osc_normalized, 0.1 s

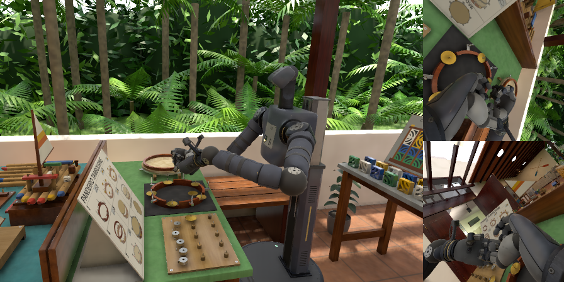R 562 133 183, -6 100 0, 94 6 34, 9, tips 17 29 106, 18 64 108, 6 43 73, -10 40 66, -21 39 59. L 564 122 183, 6 -100 0, -64 -4 76, 32, tips 15 -14 108, 16 -80 109, 7 -44 74, -10 -40 66, -21 -39 60. Base. Camera 652 1300 581, -17 -95 -26, -99 17 4

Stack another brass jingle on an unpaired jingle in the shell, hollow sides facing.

[0.001, -0.044, 0.000, 0.000, 0.000, 0.000, 0.51, -0.008, -0.041, 0.004, -0.008, 0.052, -0.001, 0.000, 0.000, 0.000, 0.000, 0.000, 0.000, 0.000, 0.000, 0.000, -0.007, 0.045, 0.000, 0.000, 0.000, 0.000, 0.32, 0.000, 0.000, 0.000, 0.000, 0.000, 0.000, 0.000, 0.000, 0.000, 0.000, 0.000, 0.000, 0.000, 0.000, 0.000, 0.000, 0.000, 0.000]
